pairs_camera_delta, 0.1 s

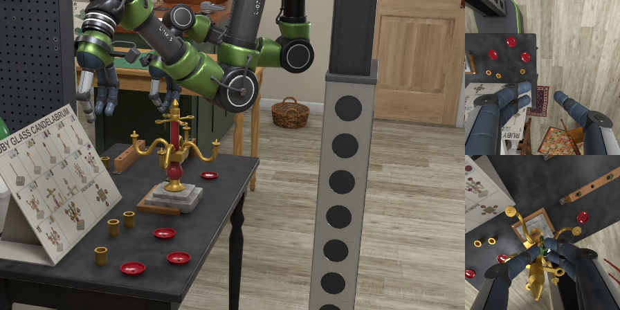R -184 -134 1894, 1 92 38, 57 -32 76, 7, tips 0 -12 145, 12 11 146, -12 14 147. L -259 -85 1327, -4 94 35, -29 32 -90, 34, tips 0 26 146, 12 -25 146, -12 -25 147. Base. Camera 1491, 3 -95 -32

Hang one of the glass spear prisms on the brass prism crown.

R: position x=+0 y=+9 z=+3 rotation rx=+0.0 ry=+0.0 rz=+0.1 grip=-7 thumb thumb_x=+0 thumb_y=+6 thumb_z=-3 index index_x=+0 index_y=-3 index_z=-1 middle middle_x=+0 middle_y=-6 middle_z=-2 | L: position x=+0 y=+0 z=+0 grip=+1 thumb thumb_x=+0 thumb_y=+0 thumb_z=+0 index index_x=+0 index_y=+0 index_z=+0 middle middle_x=+0 middle_y=-1 middle_z=+0 | base forward=+0 left=+0 turn_left=+0.0
